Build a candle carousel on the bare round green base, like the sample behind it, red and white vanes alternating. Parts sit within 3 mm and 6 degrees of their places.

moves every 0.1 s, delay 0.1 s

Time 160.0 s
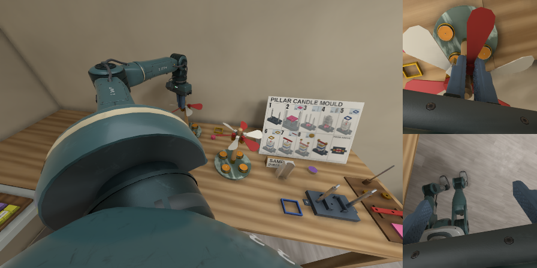C541 R619521209500600499549500413110e575484151 L472593410497600499421498561011e434536346 E561541

hold
hold
L500498500
L500491500
L499483499
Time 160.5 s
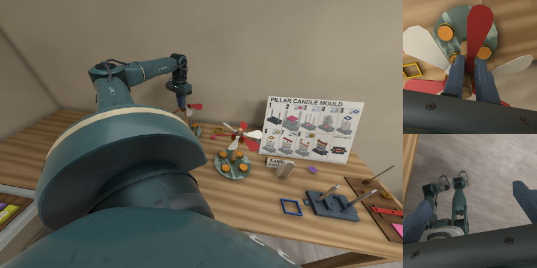C541 R619521209500600499549500413110e575484151 L472592410497600499421498561015e434536346 E561541

L496475495500499500500
L490472490500498500517e488495491
L480482480500496500500e476489481
L472498470500494499500
L464512461500490499500
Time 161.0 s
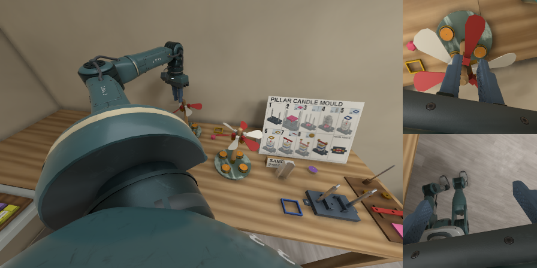C541 R619521209500600499549500413110e575484151 L466582404497600499418498558030e425530338 E561541

L461520457500487499500
L460525456500486499500
L461528457500485499500e472490457
L462532459500485499500e476495459
L464536461500486499500e481497463
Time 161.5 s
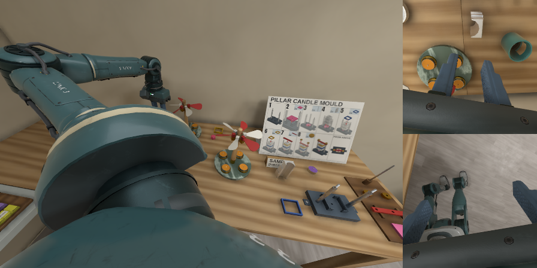C541 R619521209500600499549500413110e575484151 L446593382499600500407499537032e409522316 E561541

L467540464500486499500e486499469
L471544468500487499500e489503476
L478545476500489500500e494507489
L485543484500492500500e497509498
L492534492
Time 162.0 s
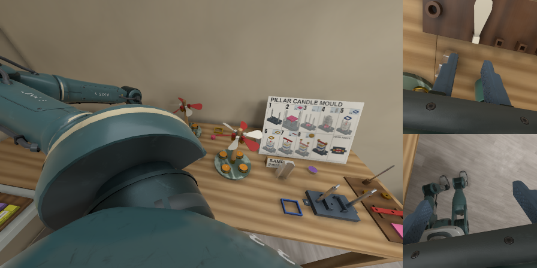C541 R619521209500600499549500413110e575484151 L431615365500600500401500515032e404524306 E561541

L497522497
L499513499
L500508499
L500503500500499500500
hold
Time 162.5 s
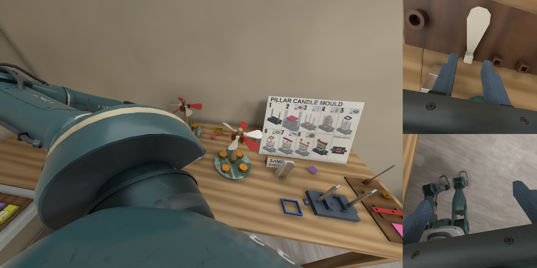C541 R619521209500600499549500413110e575484151 L430625364500600500401500512032e404526308 E561541

L500500500500500500500
hold
L500501500
L500505500500501500500
L500511500500501500490
L501516501
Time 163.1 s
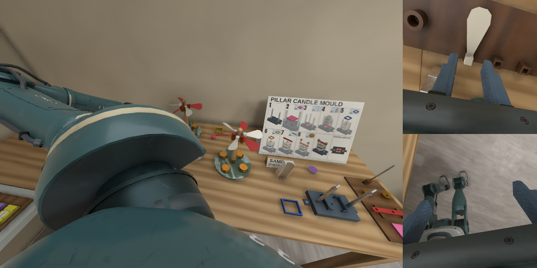C541 R619521209500600499549500413110e575484151 L430627364500600500401500513029e404527309 E561541

L501516501
L500512500
L500507500e500506502
L500503500
hold
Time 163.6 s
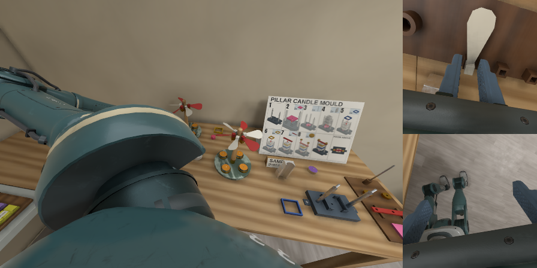C541 R619520209500600499549500413110e575484151 L430632364500600500401500513022e405530311 E561541

hold
L500500500500500500485
hold
hold
hold
hold
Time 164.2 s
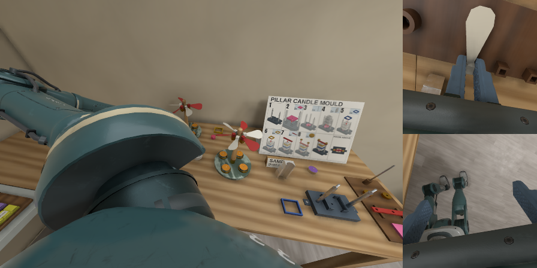C541 R619520209500600499549500413110e575484151 L430632364500600500401500513011e405530311 E561541

hold
L500499500
L500495500
L500489500
L500486500
L500486500
L500491499
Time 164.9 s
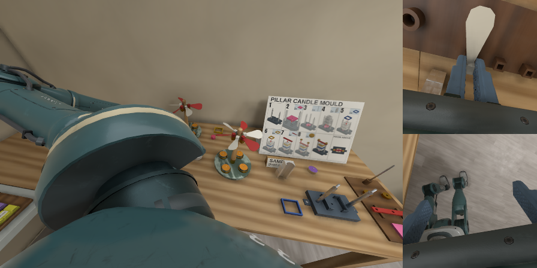C541 R619520209500600499549500413110e575484151 L430627364500600500401500513011e405527309 E561541

hold
hold
L500500501
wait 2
L500490500
L501478500500498500500e498493491
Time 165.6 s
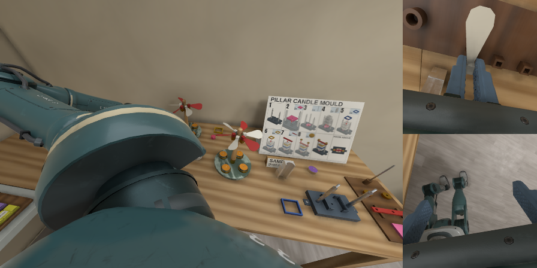C541 R619520209500600499549500413110e575484151 L430625364500600500401500513011e404526308 E561541

L503460500500492500500e497487484
L505446500499484500500e499481483
L510437501499473500500e502477485
L518435501498464500500e505475491
L529439502498457499500e509475499
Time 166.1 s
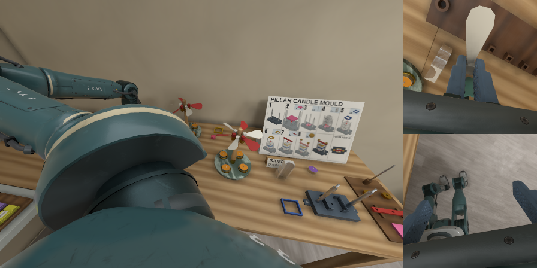C541 R619521209500600499549500413110e575484151 L434598364500600500403500477011e405516301 E561541

L540445504498454499500e512476508
L552459507498453499500
L561471510499452499500
L564482520499452498500
L560486531500452498500e529495546
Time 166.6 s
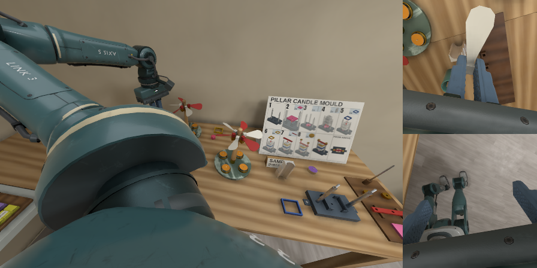C541 R619521209500600499549500413110e575484151 L461578370503600499452501412011e414505312 E561541

L549488545500452498500
L538488556501452498500
L527488564501453498500
L519489566502454498500
L511491560502460498500
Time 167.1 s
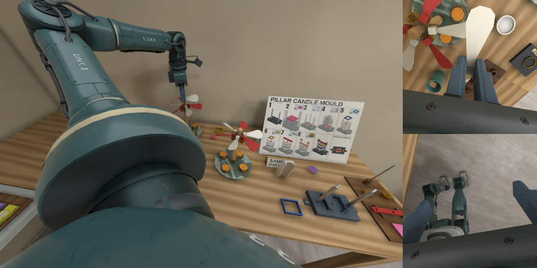C541 R619520209500600499549500413110e575484151 L480571398505600503534501406011e432509336 E561541

L506492552502466499500e529517528
L502495544502472500500
L500501536501479500500
L500512527501484500500
L500528518502487500500
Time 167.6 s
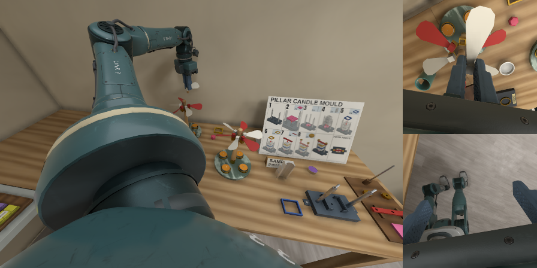C541 R619521209500600499549500413110e575484151 L481572419504600506573501431011e446516348 E561541

L500537510502490500500
L499533504501494500500
L499522502500497500500
L500513500
L500506500
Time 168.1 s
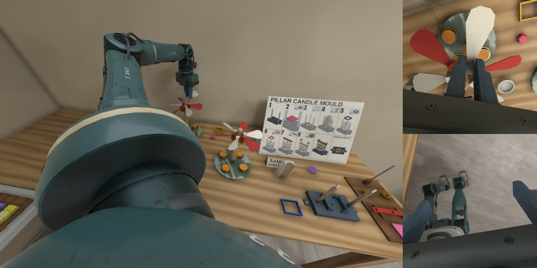C541 R619521209500600499549500413110e575484151 L481586421503600508580502440011e447521350 E561541

L500502500
hold
hold
L496503496499501500500
L493507493498501499500
L494510495
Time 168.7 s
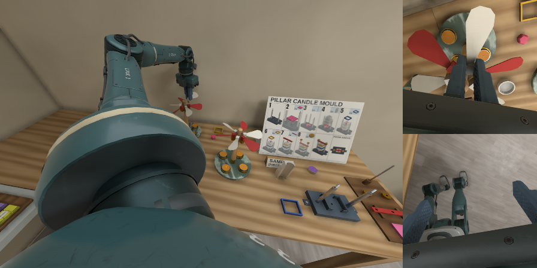C541 R619521209500600499549500413110e575484151 L480587420503600507579501439011e445522349 E561541

L498511499
L501510501498500502500
L502509501496500504500e513508507
L501506501494499504500
L502504501494499504500
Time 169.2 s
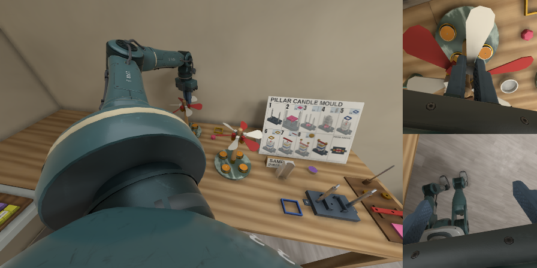C541 R619521209500600499549500413110e575484151 L479592420501600502579501439011e449525351 E561541

L503501501496500503500
L503500500498500502500
hold
hold
hold
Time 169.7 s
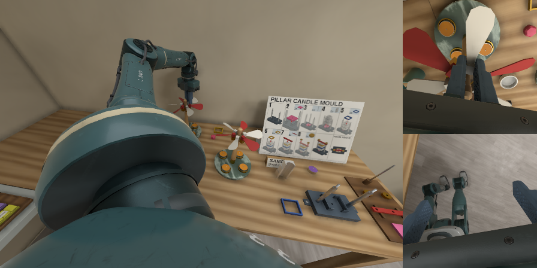C541 R619520209500600499549500413110e575484151 L480593420497600497580500440011e455523353 E561541

hold
L500500500499500500510
L500500500499500500504
L500496500500500500500
L500488500
L499475499
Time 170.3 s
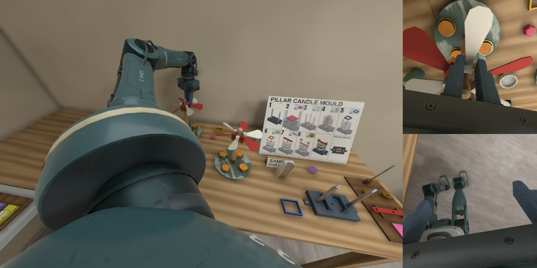C541 R619520209500600499549500413110e575484151 L480591420497600496580500440015e455523353 E561541

L498459497
L495451493501500499528
L490449488502500499500e476487488
L486453483502500499500e472488486
L483460479501500499500e472484481
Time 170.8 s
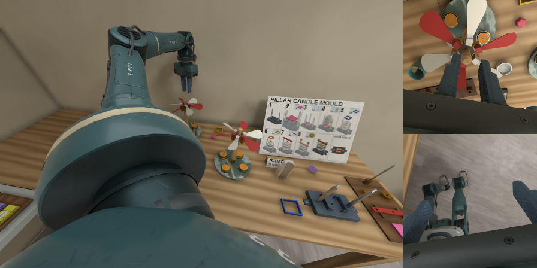C541 R619521209500600499549500413110e575484151 L478569417499600499580500439034e446516348 E561541

L482468478501500499500e474484480
L485477482
L490486488
L495494494
L498499498
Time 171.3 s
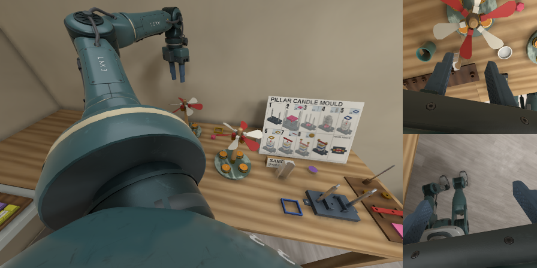C541 R619520209500600499549500413110e575484152 L471556408500600500579500439043e438510341 E561541

L499500499
hold
hold
hold
hold
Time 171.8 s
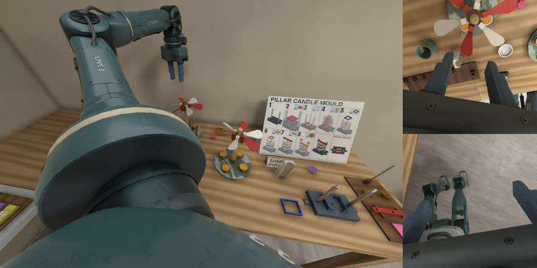C541 R619520209500600499549500413110e575484151 L470556407500600500579500439043e437510340 E561541

L503506503500504500500
L506514507500511500500
L509523511500526501500
L511529513501538502500
L511534514501537502500
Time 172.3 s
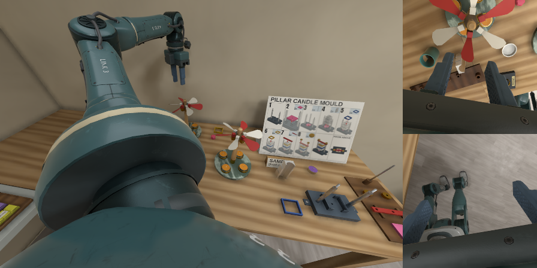C541 R619520209500600499549500413110e575484151 L473563411499600500561501421043e440515344 E561541

L509535512501529501500
L506530508500516500500
L503521503
L501513501
L500507500501500500500
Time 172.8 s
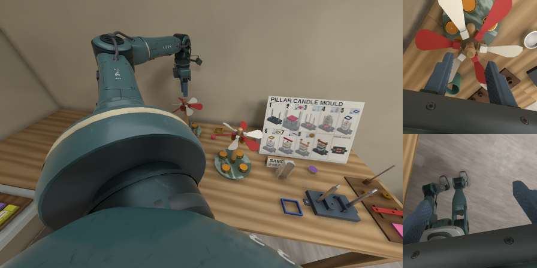C541 R619520209500600499549500413110e575484151 L476578415498600501530502405043e442522348 E561541

L500504500
hold
L500500500
hold
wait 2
L500507500
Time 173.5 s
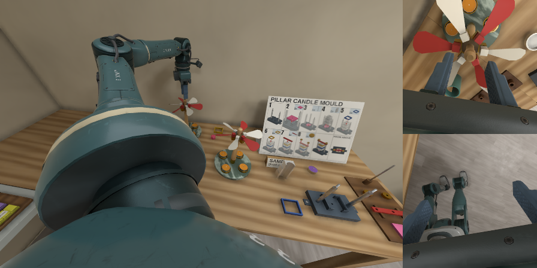C541 R619520209500600499549500413110e575484151 L476579415498600502530502405043e442522348 E561541

L499514500500500500485
L499519500
L500519500
L500514500
L500508500
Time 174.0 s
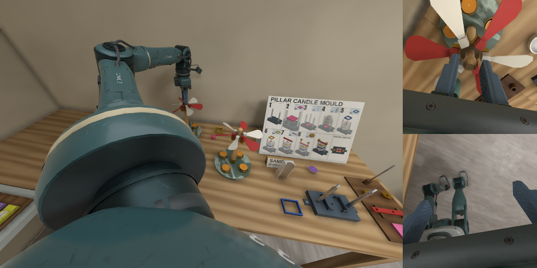C541 R619520209500600499549500413110e575484151 L476588415498600502530502405028e441525348 E561541

L500504500
hold
hold
L500499500500500500482
hold
hold
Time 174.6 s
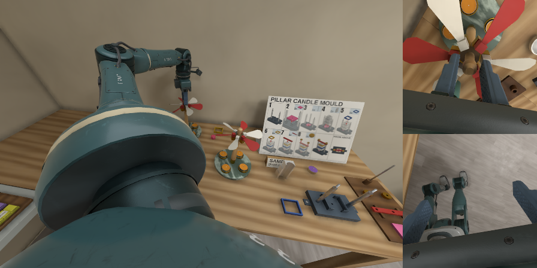C541 R619520209500600499549500413110e575484151 L476588415498600502530502405028e441526348 E561541

hold
hold
hold
hold
hold
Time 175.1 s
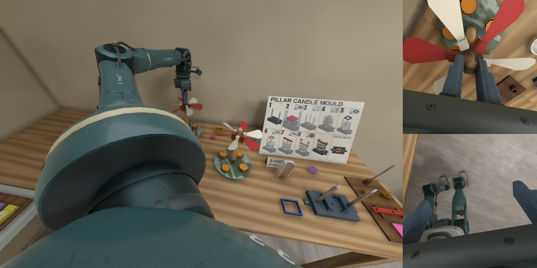C541 R619520209500600499549500413110e575484151 L476588415498600502530502405017e441526348 E561541

hold
L500500500499501499493
L499500501498501498500
L499500501498501497500
L499500500498501497500
L500500500499500498500
hold
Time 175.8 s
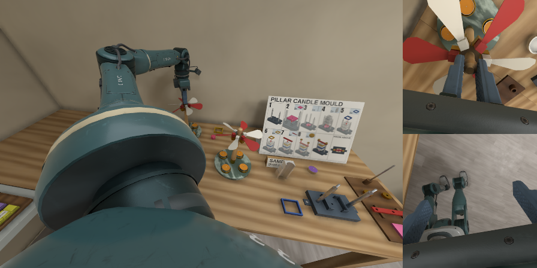C541 R619520209500600499549500413110e575484151 L476588415502600499529498404017e441527348 E561541

L500500500501500501500
L500500500501500502500
L500500500501500502500
hold
hold
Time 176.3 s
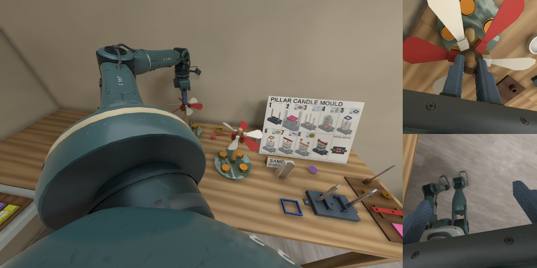C541 R619520209500600499549500413110e575484151 L476588415500600500529500404017e441527348 E561541

L500500500500500500511
hold
hold
hold
L500499500
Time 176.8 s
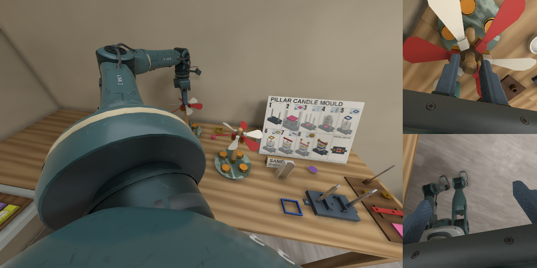C541 R619520209500600499549500413110e575484151 L476588415500600500529500404028e441527348 E561541

L500492500
L500482499
L500466498
L499454496500500500516
L497447489
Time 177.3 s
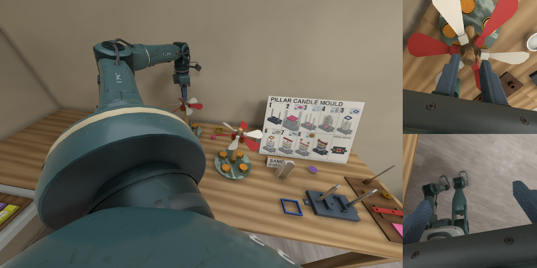C541 R619520209500600499549500413110e575484151 L476575414500600500529500404030e442520347 E561541

L495450480
L492461471
L491474467
L492485472
L495492480
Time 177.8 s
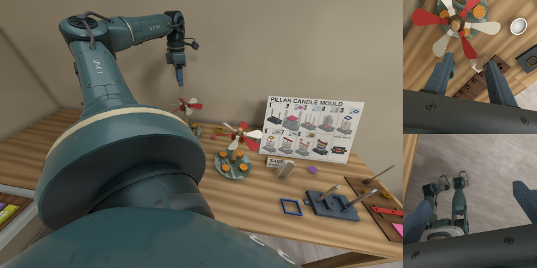C541 R619520209500600499549500413110e575484152 L473558402500600501529501404044e433510337 E561541

L497497489
L499500495
hold
hold
hold
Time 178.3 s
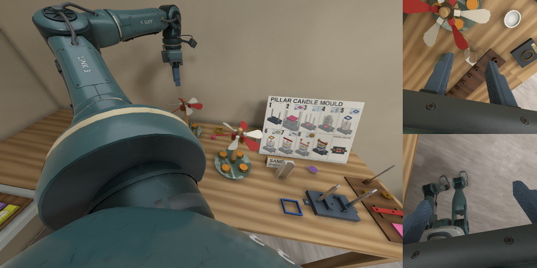C541 R619520209500600499549500413110e575484151 L472556398500600500529500404044e431509335 E561541

L500500500
hold
hold
hold
hold
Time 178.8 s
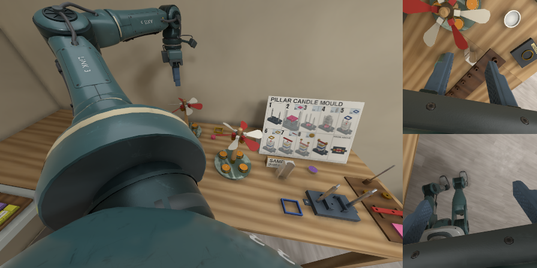C541 R619520209500600499549500413110e575484151 L472556398500600500529500404044e431509335 E561541

hold
